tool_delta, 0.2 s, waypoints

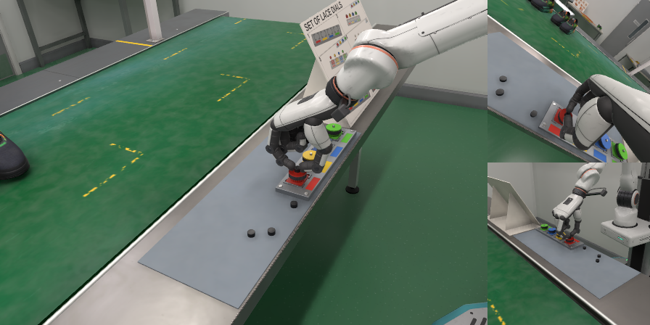R 84 517 751, 0 100 0, -85 0 52, 1, tips 24 49 154, 27 78 157, 9 63 91, -15 61 81, -31 59 73. Camera 551, -3 55 84, 100 6 0

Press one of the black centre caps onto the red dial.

R500500500500500500499t500505500i501494498m500500500r500500500l501500500
